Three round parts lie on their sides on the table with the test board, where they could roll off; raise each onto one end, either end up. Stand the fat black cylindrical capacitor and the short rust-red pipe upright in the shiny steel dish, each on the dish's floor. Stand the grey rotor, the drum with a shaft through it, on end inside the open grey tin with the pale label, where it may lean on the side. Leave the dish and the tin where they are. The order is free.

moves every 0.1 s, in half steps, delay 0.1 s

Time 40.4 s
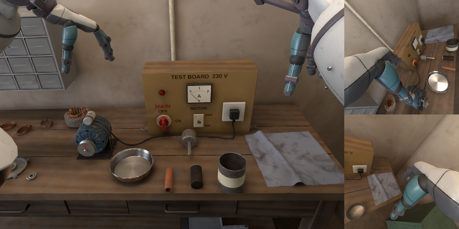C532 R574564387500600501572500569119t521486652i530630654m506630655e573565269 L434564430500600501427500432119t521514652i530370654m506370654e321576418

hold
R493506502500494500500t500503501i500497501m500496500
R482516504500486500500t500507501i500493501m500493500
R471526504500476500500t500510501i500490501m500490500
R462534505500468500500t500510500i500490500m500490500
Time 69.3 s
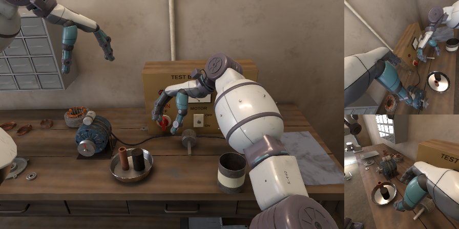C532 R490615423460586468438500578076t521510653i530606655m506606655e549608316 L434564430500600501427500432119t521514652i530370654m506370654e321576418

R521504525515470484500
R521506523515470484500e477466532
R521506523516472485500
R521510523518472487500
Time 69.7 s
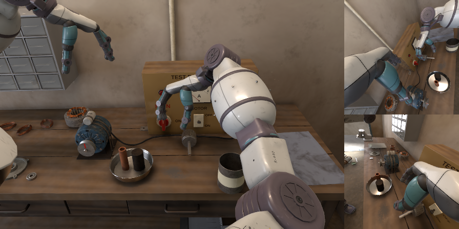C532 R495617428477593472422500563076t521510653i530606655m506606655e544601323 L434564430500600501427500432119t521514652i530370654m506370654e321576418

R523510524518470487500
R523512524518470487500
R523514524519472488500
R524514522521472491500e490474515
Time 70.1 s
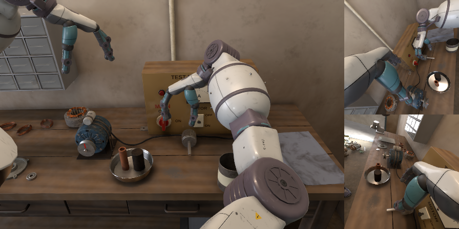C532 R501619434490598481410500544076t521510653i530606655m506606655e539597329 L434564430500600501427500432119t521514652i530370654m506370654e321576418

R526514523520470493500e492464510
R526514523520470493500e490468509
R522520521520472493500e493476508
R520534516521472495500e502484501
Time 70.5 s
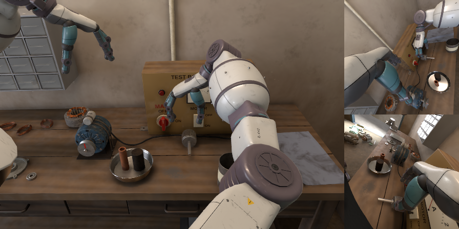C532 R506623439498600495403500524076t521510653i530606655m506606655e536591332 L434564430500600501427500432119t521514652i530370654m506370654e321576418

R515548510520474497500e508498495
R509552504516478497500
R503546499511484500500
R498528499506492500500
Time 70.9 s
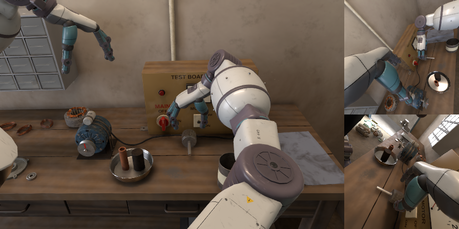C532 R509633442500600508400500506076t521510653i530606655m506606655e537591331 L434564430500600501427500432119t522514652i530370654m506370654e321576418

R500514500
hold
R501500498500500500500
hold
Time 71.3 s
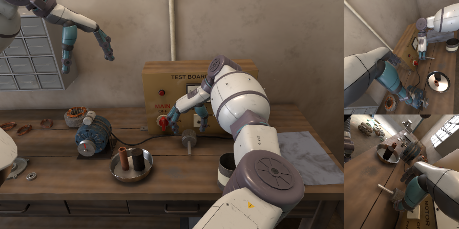C532 R509636441500599510400500504076t521510653i530606655m506606655e537594330 L434564430500600501427500432119t521514652i530370654m506370654e321576418

R500500500
R499504502
R499520508e493496506
R498538516500498500500e484492513
R499546519e481492516
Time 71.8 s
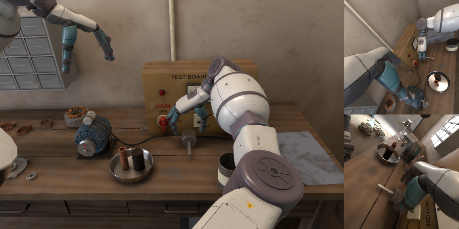C532 R509637442500599510400500504076t521510653i530606655m506606655e537594331 L434564430500600501427500432119t521514652i530370654m506370654e321576418

R500546517e483494517
R503540516
R501534513
R499520508
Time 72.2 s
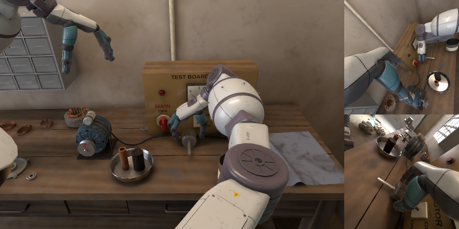C532 R509647446500600510400500503076t521510653i530606655m506606655e533593334 L434564430500600501427500432119t521514652i530370654m506370654e321576418

hold
R500500500
hold
Rt500503500i500499500m500498500
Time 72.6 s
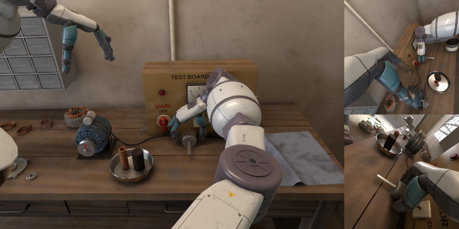C532 R509649447500600510400500503076t521510653i530606655m506606655e531595335 L434564430500600501427500432119t521514652i530370654m506370654e321576418

Rt500507500i500495500m500495500
Rm500495500
Rt500505500i500495500m500495500
Rt500504500i500495500m500495500
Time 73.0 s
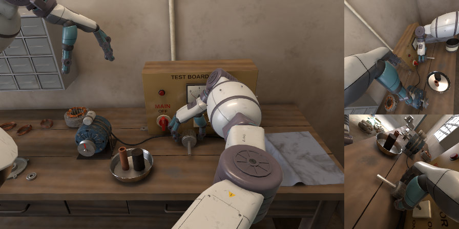C532 R509650447500599510400500503066t521515653i530602655m506602655e531595335 L434564430500600501427500432119t522514652i530370654m506370654e321576418

Rt500504500i500495500m500495500
Ri500495500m500495500
Rt500503500i500495500m500495500
Rt500504500i500495500m500495500
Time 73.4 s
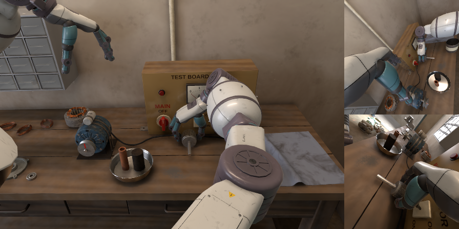C532 R509649447500599510400500503056t521519653i530596655m506596655e531595335 L434564430500600501427500432119t521514652i530370654m506370654e321576418

Rm500498499
Rt501517497i500489498m500495498
Rt502530494i499482496m500491497
Rt503534492i499479495m500489497
Rt503535492i499477495m500487497
hold
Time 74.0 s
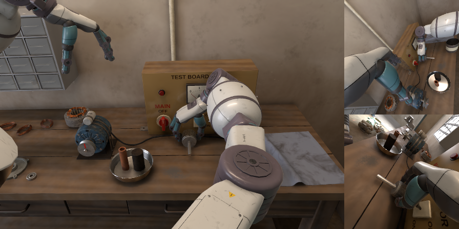C532 R509650447500599510400500503050t521522653i529593655m506593654e531595335 L434564430500600501427500432119t521514652i530370654m506370654e321576418

hold
hold
R500474487504500500500
R501446475509500499500
R507416460519500501500e579472432
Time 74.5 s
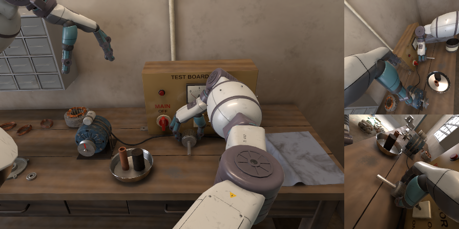C532 R509648446500599511400500503050t521522653i529593655m505593654e533595334 L434565430500600501427500432119t521514652i530370654m506370654e322576418

R511402449526500504500e591472412 L500498496
R521404444533500504500e592484398
R525420445535500503500e583498399
R528434449537500503500e573510397
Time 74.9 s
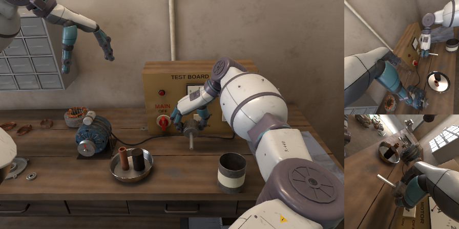C532 R511630437501596529400500503050t522522653i529592655m505593654e551590316 L434564430500600501427500432119t521514652i530370654m506370654e321575418

R528440453537500503500e561518401
R530442454537500503500e552518406
R529444451537500503500e546524406
R531450452538500501500t501534491i500477494e540530406 L498498499
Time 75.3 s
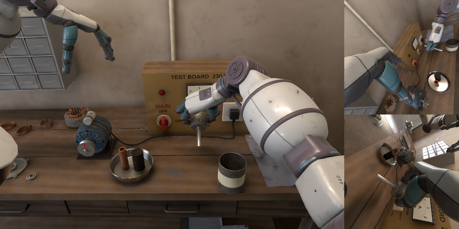C532 R517617428500584554400498503050t522522653i529592655m505593654e565592295 L434565430500600501427500432119t522514652i530370654m506370654e321576418

R533456453538500501500e533536408
R531464452538500501500e526544407
R531468452538502501500e521548412
R531474452537502503500e513554413
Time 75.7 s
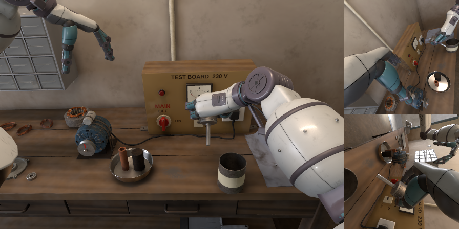C532 R524606419500565576400496503050t522522653i529592655m505592654e572600275 L434564430500600501427500432119t522514652i530370654m506370654e321576418

R533482453538500501500e506560415
R534488451538500501500e501566413
R532496450538502501500e494572419
R534500451538502501500e487578422
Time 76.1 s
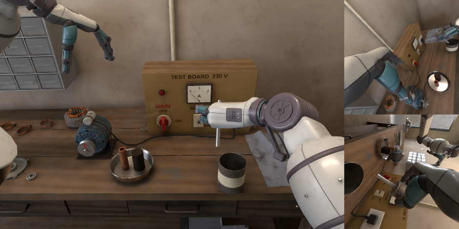C532 R531601409500541591400494503050t522522653i529592655m505593654e574612256 L434564430500600501427500432119t521514652i530370654m506370654e321576418

R533502453538502501500e477584430
R532504454538502501500e470588437
R529506457536502501500e465586446
R520518469528502500500
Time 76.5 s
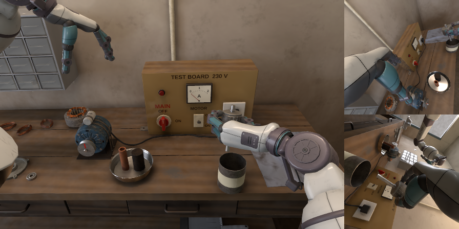C532 R539601399502515599400492503050t522522653i529592655m505592654e570630240 L434564430500600501427500432119t521514652i530370654m506370654e321576418

R506530485517502500500t500535491
R500526496
R500512500504500500500
hold
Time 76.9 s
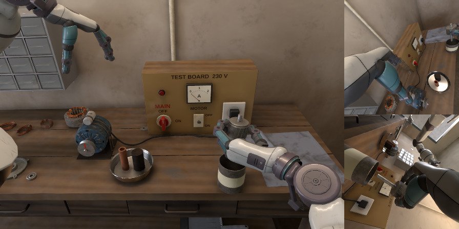C532 R542605394503501600400491503050t522522653i530592655m506592654e564642235 L434564430500600501427500432119t521514652i530370654m506370654e321576418

hold
hold
R498498499
hold
R498498499
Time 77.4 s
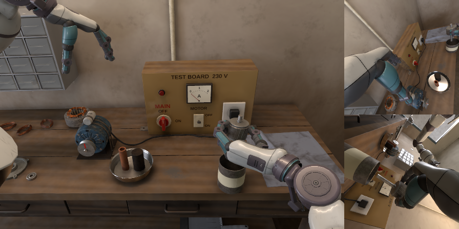C532 R542605394503499600400491503050t522522653i530592655m505592654e563644235 L434564430500600501427500432119t521514652i530370654m506370654e321576418

hold
R498498499
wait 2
R500522496
R497546492e487524484
R497558492e483528483
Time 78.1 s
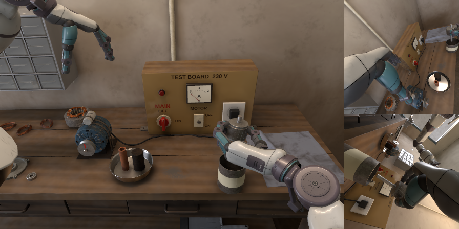C532 R541607394503500600400492503050t521522653i530592655m505593654e562645234 L434564430500600501427500432119t521514652i530370654m506370654e321576418

R496554494t499535491e480528484
R494552493e480528486
R494548493e481526488
R496544494e485524490
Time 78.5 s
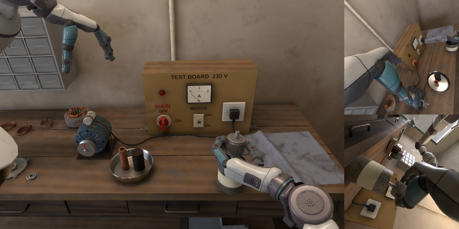C532 R541620393503499600400491503050t521522653i530592655m505593654e558651231 L434564430500600501427500432119t521514652i530370654m506370654e321576418

R495538496e486520492
R496524499e491512495
hold
hold
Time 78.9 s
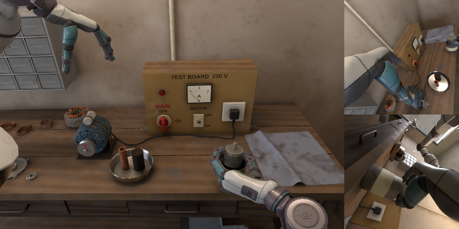C532 R540628392503499600400491503050t520522653i530592655m505593654e555655229 L434564430500600501427500432119t521514652i530370654m506370654e321576418

hold
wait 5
R500498500
R500502500
R500504500
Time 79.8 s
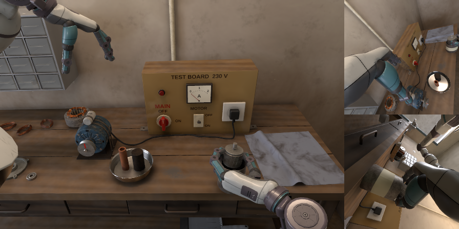C532 R540628392503499600400491503050t520522653i530592655m505593654e555655229 L434564430500600501427500432119t521514652i530370654m506370654e321576418

R499506497
R499504497
R498504499
R500504500t501535491i500478495
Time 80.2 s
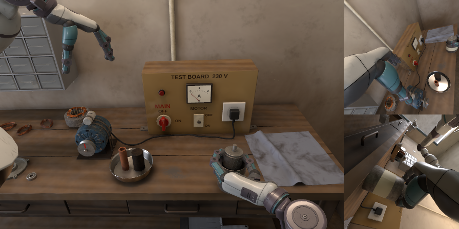C532 R540630392503499600400491503050t520522653i530592655m505593654e555656229 L434564430500600501427500432119t521514652i530370654m506370654e321576418

R501506498
R500498500
hold
hold
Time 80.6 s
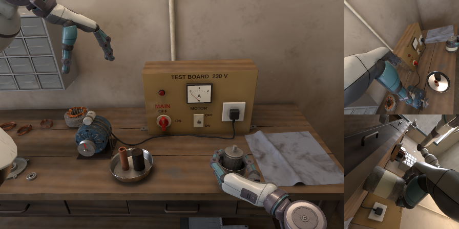C532 R540630392503499600400491503050t521522653i530592655m505593654e554657229 L434564430500600501427500432119t521514652i530370654m506370654e321576418

hold
hold
hold
R501498503t501530493i500481496m501490498
R500498506t500513498i500492499m500496499
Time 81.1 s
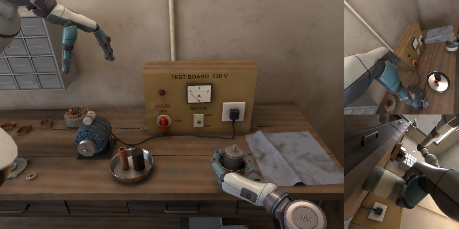C532 R540630392503499600400491503050t521522653i530592655m506593655e554656229 L434564430500600501427500432119t521514652i530370654m506370654e321576418

R499498508t500499500i499500500m499500500
R499498508i500501500
R500498504t499500500m500501500
Rt499500500i500501500
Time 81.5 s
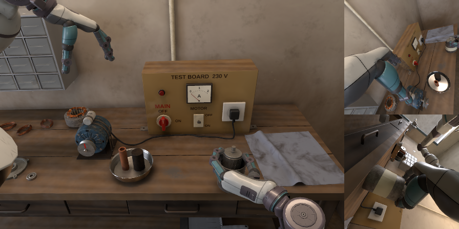C532 R540629393503499600400491503054t521519653i530594655m505593655e554657231 L434564430500600501427500432119t521514652i530370654m506370654e321576418

Rt499499500i500502500m500503500
Rt500495500i500506500m500506500
Rt500492500i500508500m500509500
Rt501494500
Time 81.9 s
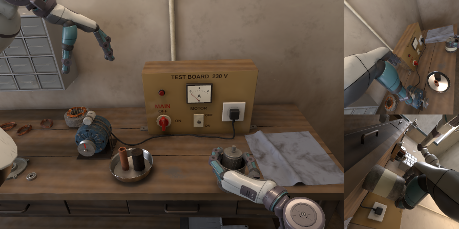C532 R540629393503499600400491503062t521516653i530598655m505598655e554656231 L434564430500600501427500432119t521514652i530370654m506370654e321576418

Rt501498500
R500498494
R499490474
R497476456
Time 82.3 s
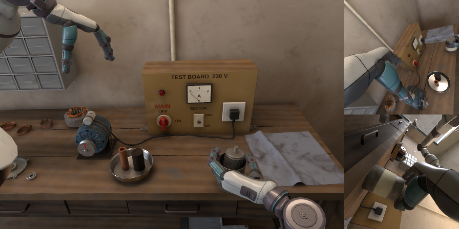C532 R540629392503499600400491503070t521512653i530603655m505604655e554656230 L434564430500600501427500432119t521514652i530370654m506370654e321576418

R499454446e513472449
R500436449e518462453
R500422461e522456470
R498416476e526456486
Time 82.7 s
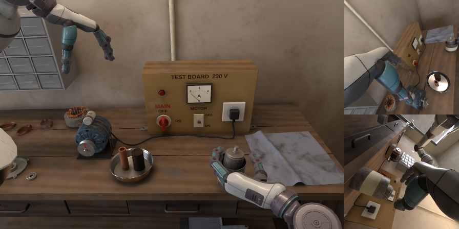C532 R539618381504500600400491504070t521512653i530603655m505604655e557651221 L434564430500600501427500432119t521514652i530370654m506370654e321576418

R499414487e527456497
R501424492e524460505
R500438494502500501500e518470504
R500460496
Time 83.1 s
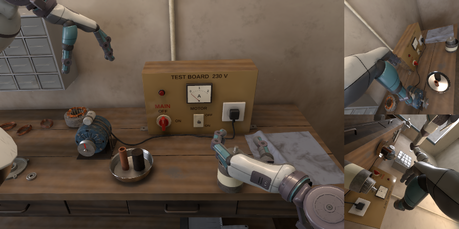C532 R539601378503500600400492503070t521512653i530603655m505604655e562641219 L434564430500600501427500432119t521514652i530370654m506370654e321576418

R501480498
hold
hold
hold
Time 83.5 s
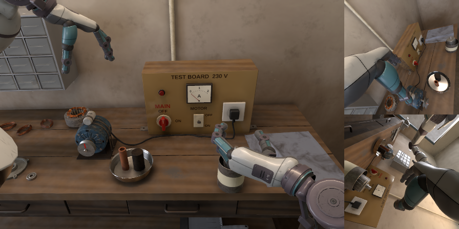C532 R539597378504499600400491503070t521512653i530603655m505604655e564639220 L434564430500600501427500432119t521514652i530370654m506370654e321576418

hold
hold
hold
hold
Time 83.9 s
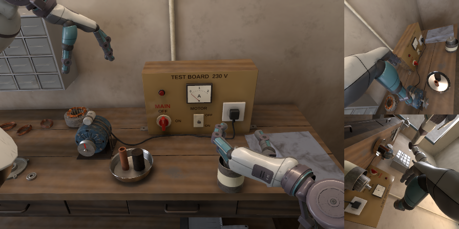C532 R539597378503499600400491503070t521512653i530603655m505604655e564639220 L434564430500600501427500432119t521514652i530370654m506370654e321576418

hold
hold
hold
